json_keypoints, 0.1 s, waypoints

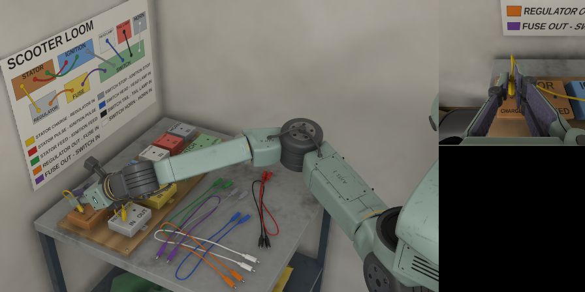R 964 173 82, 82 15 -56, 18 -98 0, 9. Base. Camera 67 708 892, 53 -64 -56, -77 -64 -1
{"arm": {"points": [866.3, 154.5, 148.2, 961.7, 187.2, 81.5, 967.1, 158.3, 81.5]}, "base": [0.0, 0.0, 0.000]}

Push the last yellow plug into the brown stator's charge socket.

{"arm": {"points": [859.8, 153.6, 141.4, 954.6, 181.3, 72.5, 958.3, 161.5, 72.5]}, "base": [-0.3, 0.4, 0.000]}
